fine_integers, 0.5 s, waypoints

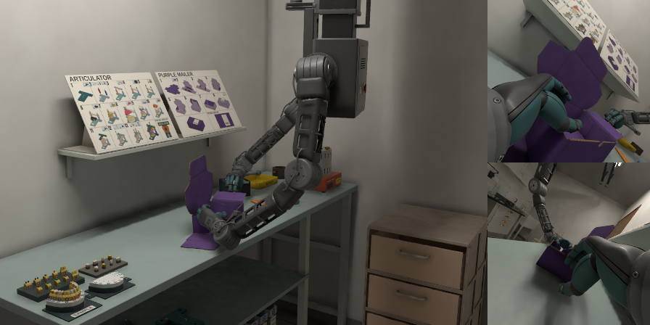R 447 -138 73, -4 60 -80, -5 80 60, 42, tips 15 18 124, 24 76 125, 6 73 125, -10 40 66. L 421 142 81, 11 -99 -12, -94 -6 -32, 49, tips 21 -17 125, 21 -80 125, 4 -81 125, -10 -83 121. Base. Camera -300 1972 671, 31 -93 -20, -95 -32 0
44670,-13755,7297,901,-29518,-9886,4223,1490,1751,12449,2353,7599,12523,622,7348,12499,-1021,4024,6601,42125,14191,8090,12085,-15107,14456,4893,2077,-1671,12494,2126,-8038,12527,433,-8089,12525,-991,-8331,12103,0,0,0

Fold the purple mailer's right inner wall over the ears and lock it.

44024,-6338,9162,904,-28733,-11933,4551,1485,1761,12448,2350,7561,12525,687,8163,12666,-1020,4032,6601,41534,14163,7141,12024,-14767,14493,5204,1469,-1351,12463,2119,-7981,12529,429,-8015,12526,-1269,-8197,12126,-2,-7,-1
